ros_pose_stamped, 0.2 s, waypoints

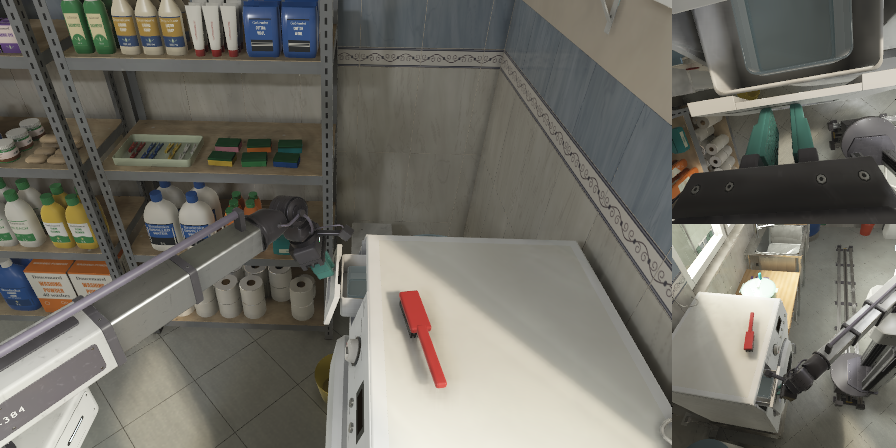R 536 543 1108, 42 1 -91, 2 -100 0, 16. Base. Camera 603 -266 1869, -4 79 -61, 100 5 0
pose: {position: {x: 0.5358, y: 0.5434, z: 1.1076}, orientation: {x: -0.977, y: -0.007, z: -0.214, w: 0.002}}
gripper: {position: 0.0165}
base: {forward: 0.0000, left: 0.0000, turn_left: 0.000}

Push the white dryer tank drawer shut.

pose: {position: {x: 0.5697, y: 0.5443, z: 1.1086}, orientation: {x: -0.976, y: -0.007, z: -0.218, w: 0.002}}
gripper: {position: 0.0164}
